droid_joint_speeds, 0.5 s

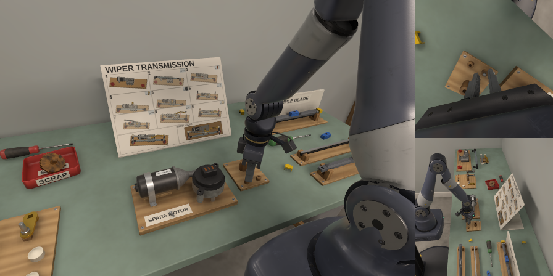R joints -4 32 117 0 31 -45, 374 23 903, 0 0 -100, -75 66 0, 20. Torso joints 550. Base. Camera -22 348 1359, 75 -35 -56, -40 -92 4

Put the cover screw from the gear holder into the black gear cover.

[0.00, 0.05, 0.00, 0.00, -0.05, -0.01, 0.81, 0.000, 0.000, 0.000, 0.000]
